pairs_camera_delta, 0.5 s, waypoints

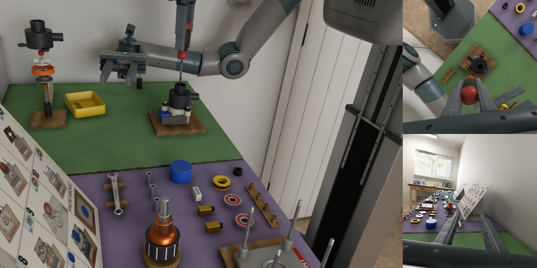R -217 -139 897, 5 49 -87, -99 -6 -9, 50. L -51 -248 977, -10 87 48, -37 41 -83, 29. Base. Camera 484, 10 -87 -48

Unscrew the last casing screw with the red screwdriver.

R: position x=+0 y=+0 z=+0 | L: position x=+6 y=+1 z=+0 rotation rx=-4.5 ry=+40.1 rz=+21.5 grip=-27 | base forward=+0 left=+0 turn_left=+0.0
